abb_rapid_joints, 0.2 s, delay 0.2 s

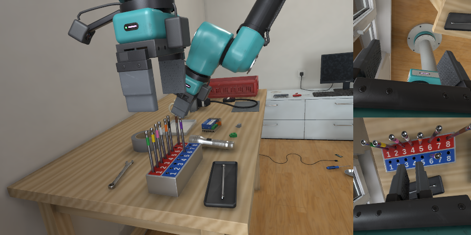R joints -27 43 108 -78 31 92, 680 21 202, 51 -1 -86, -2 -100 0, 14. L joints -7 22 99 -22 63 17, 591 307 309, 0 0 -100, 0 -100 0, 94. Camera 440 610 369, 38 -88 -28, -92 -36 -12
T_ROB_R: MoveAbsJ [-26.6,42.5,108.3,-77.8,31.0,91.7], vmax, fine, tool0;
T_ROB_R: g_MoveTo 14.4;
T_ROB_L: MoveAbsJ [-6.6,22.2,98.6,-22.3,63.4,17.4], vmax, fine, tool0;
T_ROB_L: g_MoveTo 94.0;

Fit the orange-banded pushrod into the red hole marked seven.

T_ROB_R: MoveAbsJ [-25.1,41.7,110.4,-79.7,30.0,92.8], vmax, fine, tool0;
